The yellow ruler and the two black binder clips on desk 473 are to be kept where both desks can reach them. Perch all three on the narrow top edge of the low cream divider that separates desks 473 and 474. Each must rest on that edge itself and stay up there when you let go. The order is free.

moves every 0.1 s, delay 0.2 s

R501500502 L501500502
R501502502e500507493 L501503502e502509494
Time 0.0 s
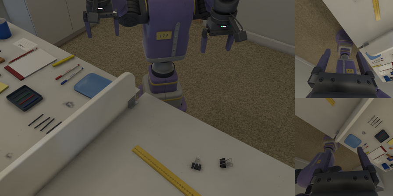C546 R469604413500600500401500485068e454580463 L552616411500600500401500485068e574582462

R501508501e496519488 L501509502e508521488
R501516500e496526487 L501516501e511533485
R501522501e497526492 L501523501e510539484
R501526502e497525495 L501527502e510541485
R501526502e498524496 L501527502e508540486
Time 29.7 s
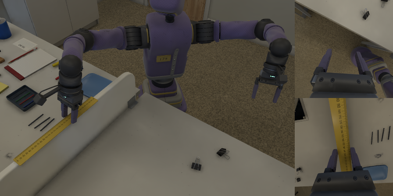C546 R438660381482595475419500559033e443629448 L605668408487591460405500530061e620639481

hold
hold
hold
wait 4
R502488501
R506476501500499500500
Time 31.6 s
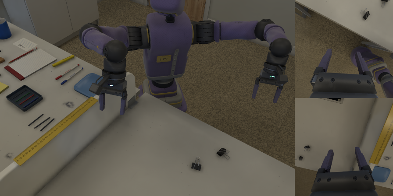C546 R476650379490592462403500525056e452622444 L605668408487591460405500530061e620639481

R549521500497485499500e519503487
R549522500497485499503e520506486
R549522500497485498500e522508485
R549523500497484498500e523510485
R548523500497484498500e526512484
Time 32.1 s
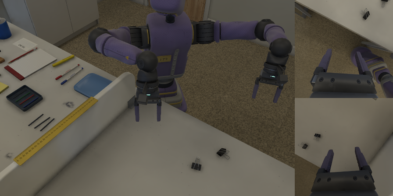C546 R504661378502590456400501497058e460623439 L605668408487591460405500530061e620639481

R548522500497485498500e528512486
R548522501497485499500e531512488
R548522501496484499500
R548522500496484498500
R548522500497485498500
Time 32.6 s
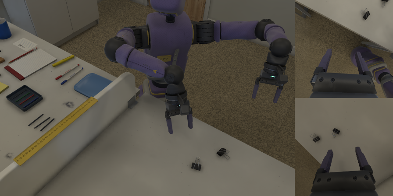C546 R528672378515588455404502471059e474627432 L605668408487591460405500530061e620639481

R548523501497485498500
R547523501496485499503
R545522501496486499500
R539522501497487498500
R525521501498491499500
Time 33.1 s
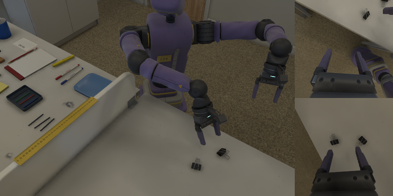C546 R558685377531584456418501443059e493638428 L605668408487591460405500530061e620639481

R510518502
R501510502499499499500
R499503502
R498500502
hold
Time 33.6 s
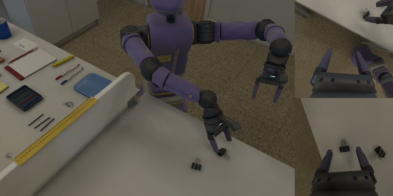C546 R568694377537583458424500434062e504648430 L605668408487591460405500530061e620639481

R498500502
R500505500500499500500
R502511498500497500494
R502514498500497500500
R501514500500498500488
R500512502
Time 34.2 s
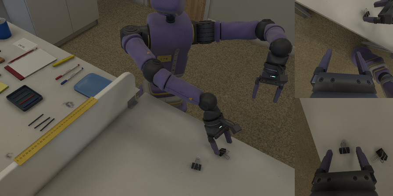C546 R568696376537583458425500433062e506650431 L605668408487591460405499530061e620639481

R499509502
R498505503
hold
hold
R497498504499500500460
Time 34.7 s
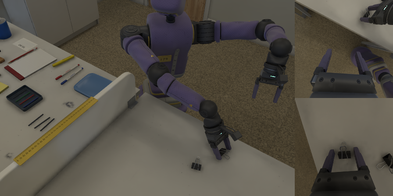C546 R570703375538583460427500431050e511656433 L605668408487591460405499530061e620639481

R497498504499500500460
R497499503500500499460
R497499503500500499463
R497499503500500500500
hold
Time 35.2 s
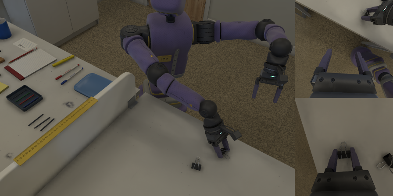C546 R570703375538583459427500431032e510655432 L605668408487591460405499530061e620639481

hold
hold
R496487505
R493475506500501500500e491482495
R487466508500503500500e484473493
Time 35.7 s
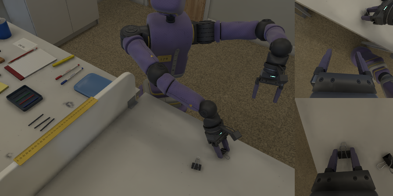C546 R570703375538583459427500431031e510655432 L605668408487591460405499530061e620639481

R480462511500506500500
R469465513500510500500
R459470515500514500500
R454473515500517500500
R453475515501518500500e465473507
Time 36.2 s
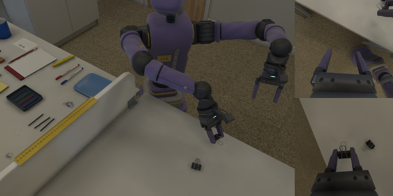C546 R559685379533583454419500441031e497640429 L605668408487591460405499531061e620639481

R453476516501518500500e468475510
R453476516500518500500e469480511
R452476515500518501500e470483513
R452476515501518501500e472484515
R453476515501518500500e473487516
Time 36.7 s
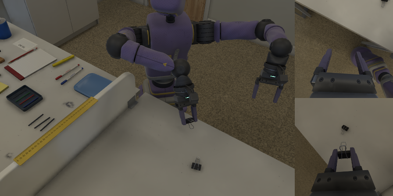C546 R534672388517582446404500470031e476624433 L605668408487591460405499531061e620639481

R452476516500518500500e473490517
R452477516500519501500e474492518
R452477516500519501500e476494519
R452478516500518500500
R451481516501518500500e474506515
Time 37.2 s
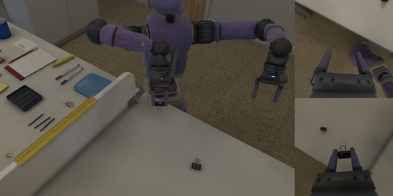C546 R509659396498583444400500504031e459617443 L605668408487591460405499531061e620639481

R450485517501519501500e474511513
R448489518500519501500e474516513
R447493518500519501500
R448497518500518500500
R451502517500517500500
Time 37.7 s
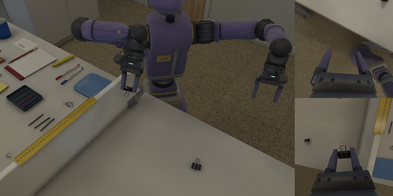C546 R482651405480583448407501537031e443621453 L605668408487591460405499531061e620639481

R458507515500515501500
R473512510501510501500
R488514505501505501500
R496510502
hold
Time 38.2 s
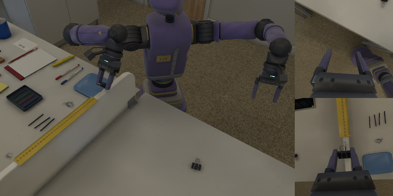C546 R462654412468583454418501558031e432632462 L605667408487591460405499531061e620639481

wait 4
R499499501
hold
hold
R499503501
R500506501
R500507501
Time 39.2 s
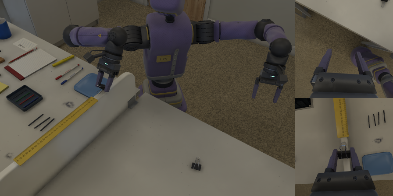C546 R461656412467583455419500559031e431633462 L605668408487591460405500530061e620639481

R500506501
hold
R500501501500500500522
hold
hold
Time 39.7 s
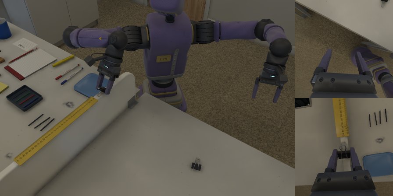C546 R461660412467583455419500559031e431635462 L605667408487591460405500530061e620639481

hold
hold
hold
R499487501500500499500 L491502495499500500500
R498474501501501498500 L480504488
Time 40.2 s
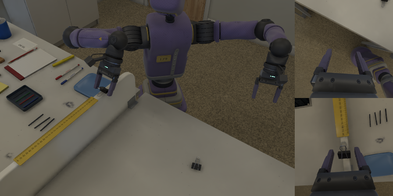C546 R461660412466583455419499559053e431635462 L605668408487591460405500530061e620639481

R491468500503501498500 L471507482498500501500
R480468499504501497505 L464508478
R465478497505502496500 L459509476497500501500
R453489495505502496505 L458509475e481496468
R447493494505502496500 L458509474497500501500e478496468
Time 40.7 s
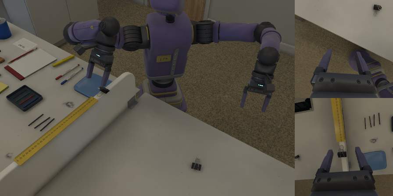C546 R455646411470586460420500560058e432631463 L591671399486590458405500530061e617638473

R447494495505502496503 L459509474497500501500e475497468
R450495495505502497500 L459510475497500501500e472500468
R453495495505502498500 L459510475497500501500e469502469
R464496497504502498500 L460509474497500501500
R476497499502501499500 L460509474496500501500
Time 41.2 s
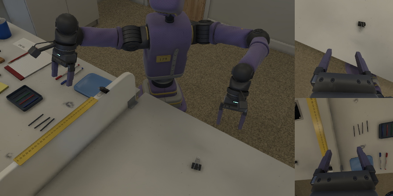C546 R427643407477593470422501563066e430634465 L568677384485587454405500530061e605636457

R488498500 L461512475
L465516476497500501500
L473522479497500501500
R501499502 L483525484
L492523489498500500500
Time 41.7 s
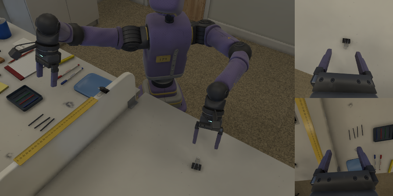C546 R418642406478594473423500563066e431632463 L547685369484585450405500530061e586640443

L497517494
L500509498
R501499502501500500500 L501502501
hold
R502499501500500500500
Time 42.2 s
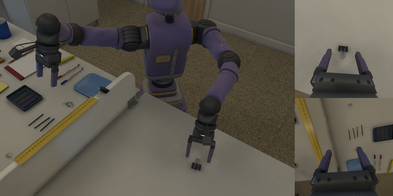C546 R418642406478594473423500564066e431632464 L543694364484584448405500530061e577648439

hold
R501500502
L501499503
R501499502 L501499504
hold
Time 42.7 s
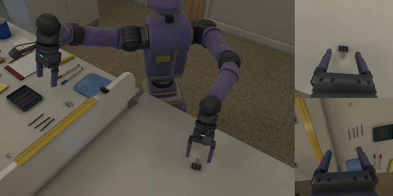C546 R418642406478594474423500564066e431632463 L543694364484584448405500530061e577648439

hold
hold
L499505499
L499512496500500501494
L499514496
L499514498500500500488
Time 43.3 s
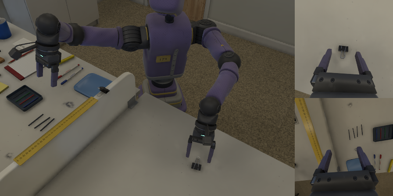C546 R418642406478594474423500564066e431632463 L543695364484584448405500530061e576649439

L500512500
L501510502
hold
hold
hold
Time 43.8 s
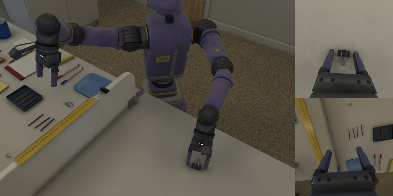C546 R418642406478594474423500564066e431632463 L543702361483584449405500530049e571654438

L501499503499500500460
L501499503499500500460
L501499504500500500460
L501499504500500500468
hold
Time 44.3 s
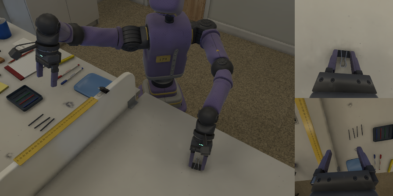C546 R418642406478594474423500564066e431632463 L543703361484584448405500530031e571655438

hold
L500487505
L499475507e503483501
L495466512500501500500
L490463517500503500500
L481464523500505500500
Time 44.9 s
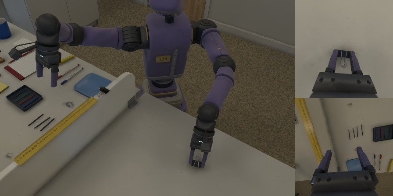C546 R418642406478594474423500564066e431632463 L542698362484584448405500530031e573650439

L474467529500507500500
L470470532501508501500
L468472533501509501500
L467473533500509500500
L467473533500509500500e491482504
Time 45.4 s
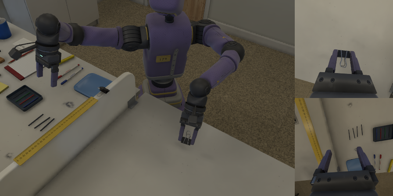C546 R418642406478594474423500564066e431632463 L531680374479584450408500540031e578637441

L467473533501509501500e488482504
L467472533501509501500
L467473533500508500500
L467473533500508500500
L466474534500509501500
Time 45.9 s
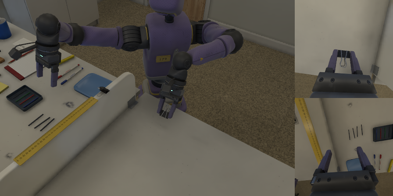C546 R418642406478594474423500564066e431632463 L515666390472584454415500553031e574627444

L465477535500509501500
L465482535500509500500
L464487536500509500500e474491506
L463492537501509501500e473493506
L463496537501509501500e472496506
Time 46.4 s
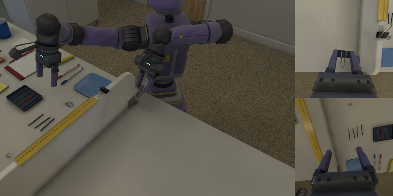C546 R418642406478594474423500564066e431632463 L496653408465584458424501565031e564619447

L466502535500508501500
L471507531500507501500
L482512520
L492515509500502500500
L499510504
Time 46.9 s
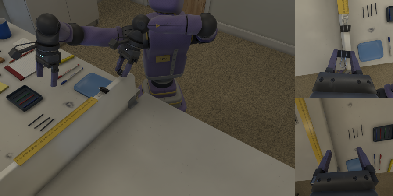C546 R418642406478594474423500564066e431632463 L476651426459584464435500576031e551616451

L501503502
hold
hold
L501499501
L501500501
L501505501
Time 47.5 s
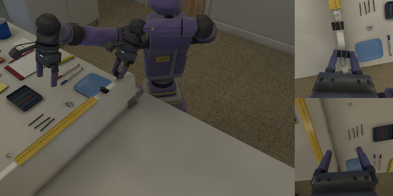C546 R418642406478594474423500564066e431632463 L473656430458584466437500578031e549618450

L501509502
L501506502
L501502501500500501522
hold
hold
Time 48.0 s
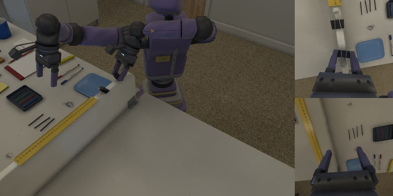C546 R418642406478594474423500564066e431632463 L473659430458584466437500578031e549619450

hold
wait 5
L501499500
hold
hold
L501500502
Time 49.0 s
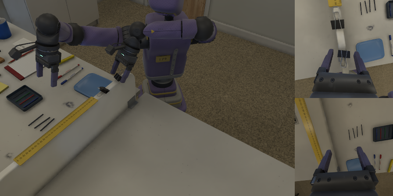C546 R418642406478594474423500564066e431632463 L473659430457584466437500578053e549619450

L501498502
L502488502
L503476501
L507467500500499500500
L515465499501497499505
L531474497502493498500e517488505
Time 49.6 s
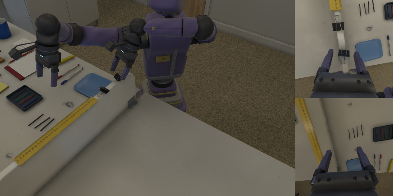C546 R418642406478594474423500564066e431632463 L473654429457584466437500578053e549617451

L546485494503490497509e530490502
L553491493504489497500e535495500
L554492492504489496504e534498501
L552493493504489496500e531499503
L548494494503489496500
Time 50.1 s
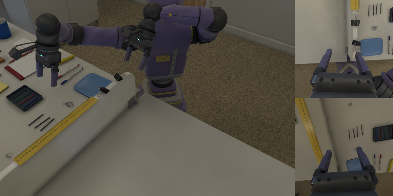C546 R418642406478594474423500564066e431632463 L491642427465587464427499569062e562612453

L537495496503492497500
L525497498502495498500
L513499499501497499500
hold
hold
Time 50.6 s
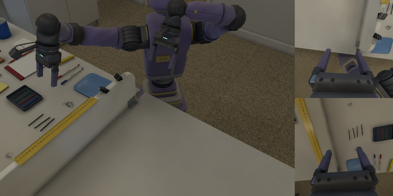C546 R418642406478594474423500564066e431632463 L513639423476590465417500556066e576612455

hold
hold
hold
hold
hold
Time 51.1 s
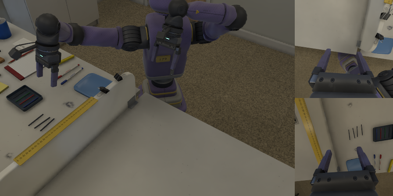C546 R418642406478594474423500564066e431632463 L514639423476591465417500555066e577612455

hold
hold
hold
hold
hold
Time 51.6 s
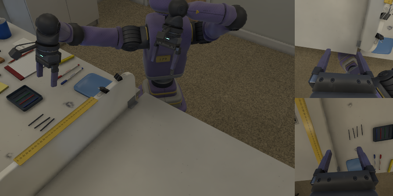C546 R418642406478594474423500564066e431632463 L514639423476591465417500555066e577612455

done
